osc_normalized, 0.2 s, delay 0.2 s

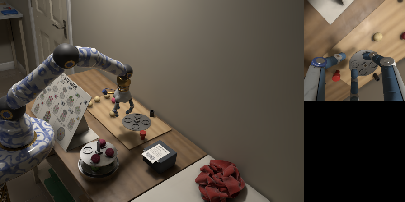R 557 -88 986, 4 13 -99, 94 34 8, 50, tips 0 -33 146, 28 16 146, -29 16 147. Base. Camera -189 -1107 1861, 58 62 -53, 76 -64 9

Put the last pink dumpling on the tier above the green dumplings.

[0.133, 0.260, -0.041, -0.033, -0.009, 0.000, 0.31, 0.000, 0.000, 0.000, 0.000, 0.000, 0.000, 0.000, 0.000, 0.000, 0.000, 0.000, 0.000]
